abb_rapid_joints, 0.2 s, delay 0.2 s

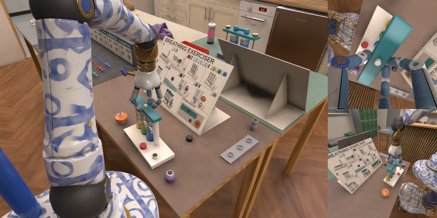R joints -54 19 -21 107 10 58 33, 387 257 166, -5 1 -100, 100 -7 -5, 29, tips 0 -32 148, 10 15 143, -10 15 143. Torso joints 501. Base. Camera 44 -307 658, 47 64 -61, 79 -61 -3
MoveAbsJ [-54.5,18.9,-21.1,106.8,10.4,58.2,32.5], vmax, fine, tool0;
g_MoveTo 29.2;
Set_thumb [0.0,-32.3,147.5];
Set_index [9.7,14.8,142.5];
Set_middle [-10.2,14.6,142.5];
Set_torso [501.4];
Set_base [0.0,0.0,0.0];

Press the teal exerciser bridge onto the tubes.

MoveAbsJ [-54.6,18.7,-21.1,106.8,10.2,58.3,32.7], vmax, fine, tool0;
g_MoveTo 19.4;
Set_thumb [0.0,-26.6,146.2];
Set_index [17.0,12.5,144.4];
Set_middle [-18.2,13.3,144.5];
Set_base [0.1,-0.2,0.0];
